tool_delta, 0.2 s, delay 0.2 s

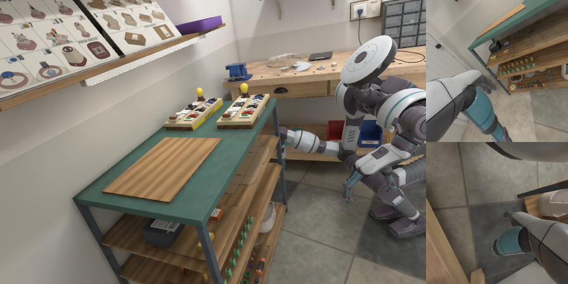R 276 1091 1775, -26 62 74, 0 77 -64, 106, tips 30 58 150, 38 177 120, 6 190 125. L 382 604 675, -1 100 -1, 100 1 4, 119, tips 22 14 152, 30 -130 154, 6 -130 154. Base. Camera 1385, -9 44 89, 98 20 0

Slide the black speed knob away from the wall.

R500500500500500500500t500500500i500500500m500500500 L500500500500500500500 B496466518
